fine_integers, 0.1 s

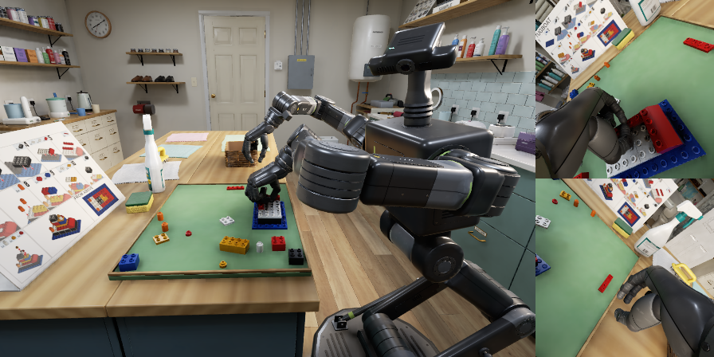R 451 -287 114, 3 0 -100, 99 10 3, 15, tips 15 32 124, 24 62 125, 6 62 125, -10 40 66, -22 39 60. L 454 -44 49, 5 0 -100, -100 8 -5, 0, tips 18 -37 106, 19 -53 107, 7 -44 67, -10 -42 60, -21 -41 54. Base. Camera 513 646 392, -11 -93 -35, -99 11 1
45065,-28682,11437,20948,23170,316,1495,1474,3185,12425,2365,6187,12514,634,6173,12513,-1002,4020,6578,-2169,3869,5972,45389,-4428,4941,-21034,22823,-599,0,1781,-3746,10570,1893,-5347,10749,672,-4383,6704,-985,-4167,5987,-2109,-4052,5415,0,0,0

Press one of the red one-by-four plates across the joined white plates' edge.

45079,-28701,11425,20980,23146,298,1525,1479,3170,12429,2366,6206,12520,634,6191,12521,-1009,4070,6528,-2146,3915,5946,45262,-4583,4873,-21036,22821,-605,0,1829,-3871,10488,1894,-5228,10657,670,-4390,6725,-994,-4165,5983,-2068,-4055,5428,5,-14,1
